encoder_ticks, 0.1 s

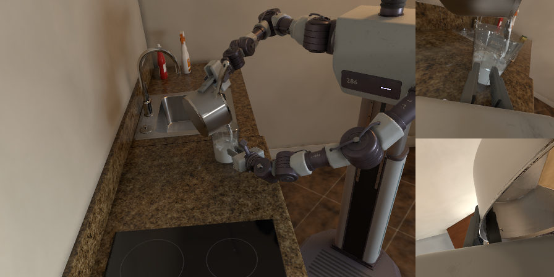R joints 97 124 -112 133 -5 -7 0, 412 -478 1237, 96 9 -27, -28 20 -94, 8. L joints 51 -17 -99 46 -11 33 -134, 361 -391 1004, -27 -95 -17, -96 28 0, 22. Torso joints 893. Camera 1147 329 1757, -57 -62 -54, -69 72 -9
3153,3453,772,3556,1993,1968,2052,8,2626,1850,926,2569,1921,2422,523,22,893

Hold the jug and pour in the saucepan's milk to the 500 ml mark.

3087,3375,915,3513,1848,1962,2203,0,2626,1849,925,2569,1921,2424,521,0,893
